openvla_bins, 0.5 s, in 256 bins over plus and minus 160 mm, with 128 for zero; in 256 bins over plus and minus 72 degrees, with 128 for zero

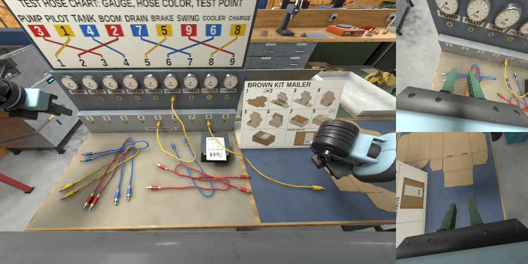R 441 119 475, 57 49 66, 15 73 -67, 27. L -437 -64 455, 0 14 99, 100 0 0, 27. Base. Head 0 47. Camera 547, 0 -68 -73

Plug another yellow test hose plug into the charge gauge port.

128 172 154 128 144 145 63 128 128 128 128 128 128 62 128 128 128 128 128
